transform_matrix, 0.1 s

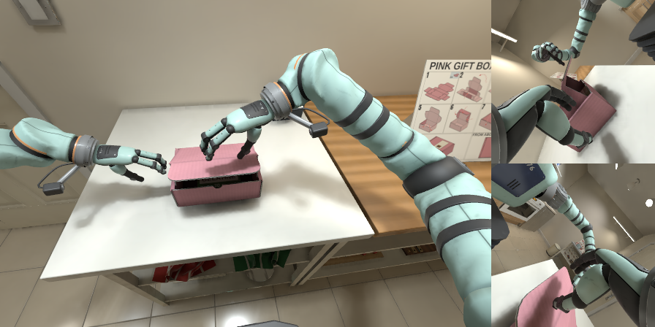R 438 -18 1057, -4 43 -90, -30 86 42, 57, tips 13 4 105, 18 74 105, 3 74 105. L 500 163 950, 9 -44 -89, 3 90 -44, 54, tips 13 -6 105, 18 -73 106, 3 -73 105. Base. Head -8 38. Camera 170 -11 1324, 66 -11 -74, -14 -99 3
right matrix: -0.955 -0.296 -0.038 0.438 -0.283 0.858 0.429 -0.018 -0.094 0.420 -0.902 1.057; gripper: 0.057; thumb: 0.013 0.004 0.105; index: 0.018 0.074 0.105; middle: 0.003 0.074 0.105
left matrix: -0.995 0.035 0.095 0.500 -0.010 0.899 -0.437 0.163 -0.100 -0.436 -0.894 0.950; gripper: 0.054; thumb: 0.013 -0.006 0.105; index: 0.018 -0.073 0.106; middle: 0.003 -0.073 0.105
base: 0.000 0.000 0.000
head: -0.140 0.657

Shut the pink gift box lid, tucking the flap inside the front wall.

right matrix: -0.961 -0.275 0.016 0.446 -0.238 0.858 0.456 -0.066 -0.139 0.434 -0.890 1.056; thumb: 0.013 0.003 0.105; index: 0.018 0.073 0.105
left matrix: -0.971 0.107 0.213 0.487 -0.013 0.869 -0.495 0.168 -0.238 -0.483 -0.843 0.935; thumb: 0.013 -0.006 0.104
